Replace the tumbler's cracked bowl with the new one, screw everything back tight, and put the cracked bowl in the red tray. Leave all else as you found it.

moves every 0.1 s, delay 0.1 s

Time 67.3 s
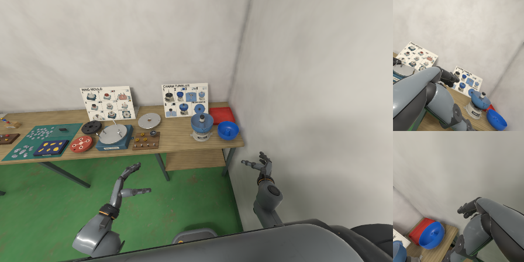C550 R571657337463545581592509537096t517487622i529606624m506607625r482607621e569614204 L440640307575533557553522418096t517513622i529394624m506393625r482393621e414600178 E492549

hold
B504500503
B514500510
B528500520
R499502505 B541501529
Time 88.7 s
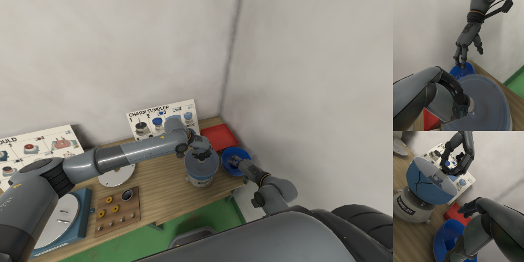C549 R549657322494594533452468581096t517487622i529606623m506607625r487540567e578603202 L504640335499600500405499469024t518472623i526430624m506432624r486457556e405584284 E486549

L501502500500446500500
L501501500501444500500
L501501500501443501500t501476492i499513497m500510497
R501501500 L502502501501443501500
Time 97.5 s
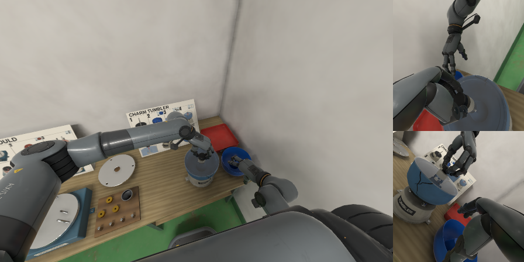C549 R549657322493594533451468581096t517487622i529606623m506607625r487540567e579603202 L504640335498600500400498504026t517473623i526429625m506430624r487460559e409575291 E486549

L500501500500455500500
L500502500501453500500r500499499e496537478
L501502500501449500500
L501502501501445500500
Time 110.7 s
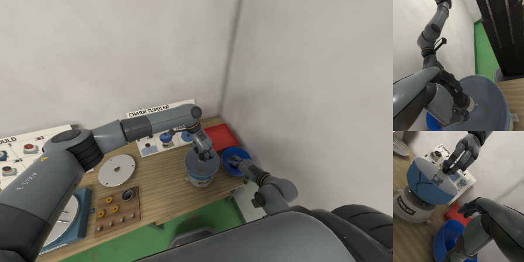C549 R550657322494594533451468581096t517487622i529606623m506607625r487540567e580602202 L504640335500600501425500567038t517480623i526426625m506426624r487460567e424572297 E486549

L502499500500552500500t500496500i500504500m500503500
L501499499499538501500t500491500i499509500m500509500
L500500499500523501500t500499500i500501500m500500501
L499500500500508501500t500498499i500501499m500499499r500500499e510495500
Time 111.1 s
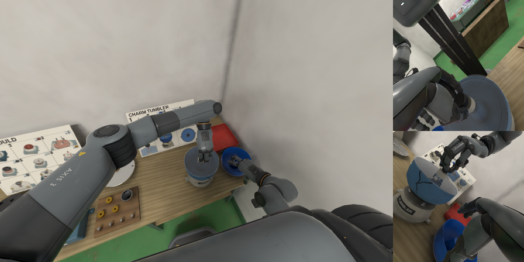C549 R549657322493594533451468581096t517487622i529606623m506607625r487540567e579602202 L504640335500600499491501600029t517475624i526429625m506431624r487460567e445570300 E486549

L498500501500492501500t501495498i500502499m500499499r500500497
L499500501500470500500t501488498i499507499m500506499
L499500500500452500500t501489498m500506499r500500497
L498500499500445500500i499508499m500506499r500500497e439504493
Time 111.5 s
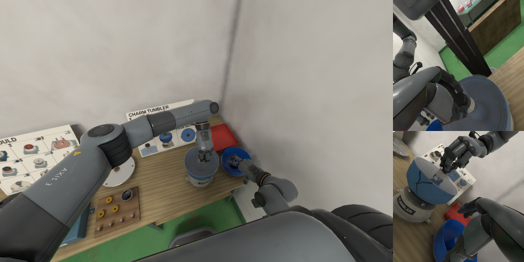C549 R549657322493594533451468581096t517487622i529606623m506607625r487540567e579602202 L504640335500600500467500594027t517472623i526429625m506430624r487460564e442570300 E486549

L499500499500443500500r500500497
L499500499500443500500r500500497e442496485
L499501500500445500500r500500497
L499501500500451500500
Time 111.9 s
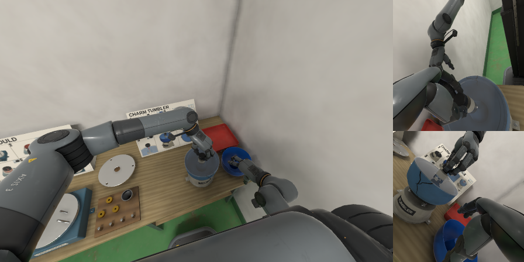C549 R549657322493594533451468581096t517487622i529606623m506607625r487540567e580602202 L504640335499600500408499540026t517472623i526430625m506431624r487460560e418571296 E486549

L499501500500457499500r500499498
L500501500500460499500e478502487
L500501500500460500500e482518484
L500501500501460500500r500499499
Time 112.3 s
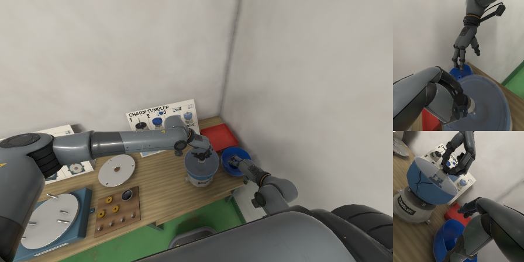C549 R549658322493594533451468581096t517487622i529606623m506607625r487540567e579602202 L504640335499600499401499484026t517473623i526430625m506431624r487459558e405568291 E486549

L501502499501455500500
L501502500501448500500
L501502500501444501500
L501502501501443501500
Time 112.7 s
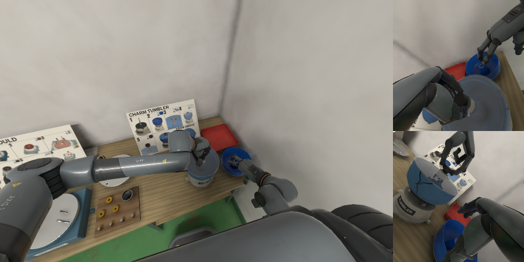C549 R549657322493594533451468581096t517487622i529606623m506607625r487540567e580602202 L504640334500600499440500420026t517473623i526430625m506431624r487458557e403583283 E486549

L501502501501443501500e541534499
L501502501500443501500e547523505
L501502501500452501500
L500501501500467502500i500505499m500503499r500499499e533510504
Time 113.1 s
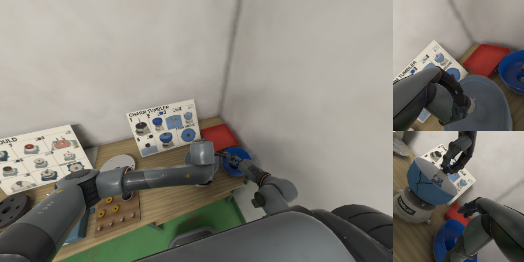C549 R549658322493594533451468581096t517487622i529606623m506607625r487540567e579603202 L505640335501600500518499402026t516474623i526431625m506432624r487458557e419597283 E486549

L500501501500484502500t501495499i500502499m500501499
L500502501500497501500t501500500i500499500m500501500r500501500
L499501501500516500500t501501500m500499500r500501501
L499501500500538500500t501501500i500498500m500498500e463483500
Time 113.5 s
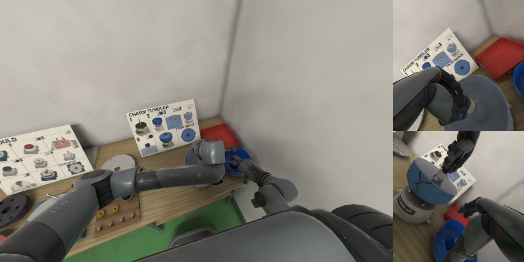C549 R549657322493594533451468581096t517487622i529606623m506607625r487540567e579602202 L505640334500600500534500406028t516475623i526430625m506431624r487458556e427599283 E486549

L498501500500552500500t500502500i500498500m500497500
L498500500500556499500t499503500i500496500m500497500e453470498
L498499500500557499500
L499499500500557499500t500502500r500501502
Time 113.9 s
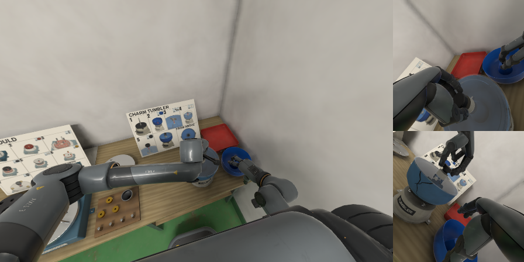C549 R549657322493594533451468581096t517487622i529606623m506607625r487540567e580602202 L504640334499600500461499408034t516478623i526427625m506428624r487458557e410590283 E486549

L500498501499553498500t500502500m500499500r500501505e483455511
L499498501499546498500r500502506
L499498502500541499500r500501506
L499499502500539499500r500500504
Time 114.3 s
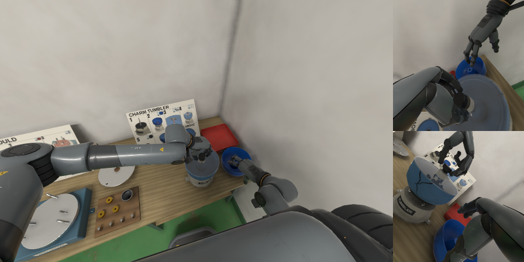C549 R549658322493594533451468581096t517487622i529606623m506607625r487540567e579602202 L504640334499600500409499458037t516480623i526426625m506427624r487460563e402573287 E486549

L500498502500538499500r500500503
L501498501500539499500e520506510
L501499500499543500500r500500501
L501500500499550500500
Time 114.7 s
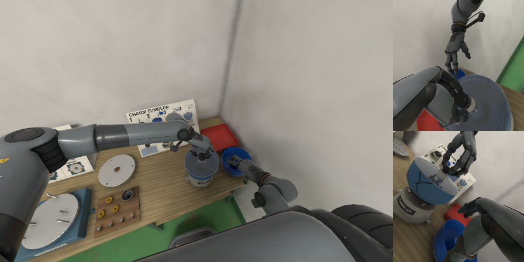C549 R549658322493594533451468581096t517487622i529606623m506607625r487540567e579603202 L503640335499600501401499514038t516480623i526426625m506426624r487460566e408565293 E486549

L502499500499555499500
L502499500499556499500
L502499500499557500500e562499512
L502499500500557501500t501500500i500501500
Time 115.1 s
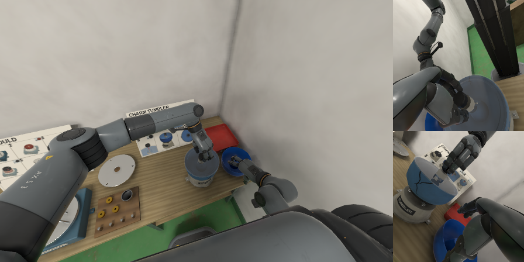C549 R549658322494594533451468581096t517487622i529606623m506607625r487540567e579603202 L504640335501600501432500574038t516480623i526426625m506426624r487460566e426571298 E486549

L502499499500546501500t501494500i499507500m500506500
L501499499500530501500t500489500i499512500m500511500e534494501
L499500500500515501500t500497500i500501500m500501500
L498500501500502501500t500497499i500501499m500499499r500499498
